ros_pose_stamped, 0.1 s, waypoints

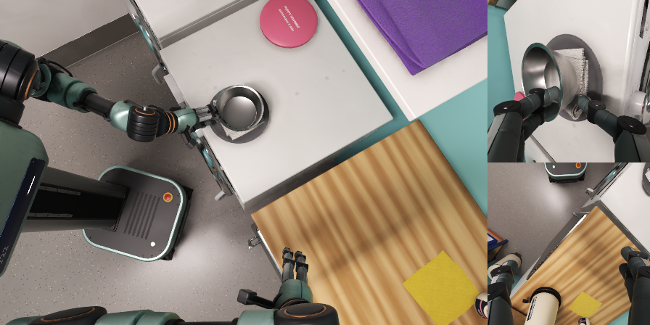R 649 4 411, 0 0 -100, 0 100 0, 126, tips 0 -75 146, 12 74 147, -12 74 147. L 369 373 92, 53 45 -72, -55 -46 -69, 22, tips 0 20 145, 12 -19 146, -12 -19 147. Camera 545 112 1023, -5 17 -98, 96 27 0
right_pose: {position: {x: 0.6486, y: 0.0040, z: 0.4107}, orientation: {x: 0.000, y: -1.000, z: 0.001, w: 0.002}}
right_gripper: {position: 0.1261}
right_thumb: {thumb_x: 0.0000, thumb_y: -0.0749, thumb_z: 0.1456}
right_index: {index_x: 0.0115, index_y: 0.0736, index_z: 0.1467}
right_middle: {middle_x: -0.0115, middle_y: 0.0736, middle_z: 0.1467}
left_pose: {position: {x: 0.3688, y: 0.3727, z: 0.0923}, orientation: {x: -0.840, y: 0.392, z: -0.159, w: 0.339}}
left_gripper: {position: 0.0220}
left_thumb: {thumb_x: 0.0000, thumb_y: 0.0200, thumb_z: 0.1455}
left_index: {index_x: 0.0115, index_y: -0.0188, index_z: 0.1464}
left_middle: {middle_x: -0.0115, middle_y: -0.0194, middle_z: 0.1467}

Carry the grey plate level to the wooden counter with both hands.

right_pose: {position: {x: 0.6468, y: 0.0015, z: 0.4114}, orientation: {x: 0.000, y: -1.000, z: 0.001, w: 0.001}}
left_pose: {position: {x: 0.3386, y: 0.3682, z: 0.0582}, orientation: {x: -0.780, y: 0.431, z: -0.217, w: 0.397}}
left_gripper: {position: 0.0231}
left_thumb: {thumb_x: 0.0000, thumb_y: 0.0201, thumb_z: 0.1456}
left_index: {index_x: 0.0115, index_y: -0.0191, index_z: 0.1466}
left_middle: {middle_x: -0.0115, middle_y: -0.0202, middle_z: 0.1459}
